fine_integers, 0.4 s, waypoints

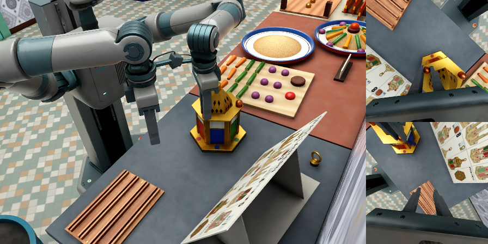R 604 -220 240, 0 0 -100, 82 -58 0, 42. L 599 3 152, 0 0 -100, -80 60 0, 22. Base. Camera 1076 -572 794, -53 52 -67, 75 66 -8
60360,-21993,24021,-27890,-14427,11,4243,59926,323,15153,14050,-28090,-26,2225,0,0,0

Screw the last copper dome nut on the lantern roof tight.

60336,-21990,24036,-27885,-14505,6,4243,59875,395,15174,20284,-23970,-40,3725,17,-21,0
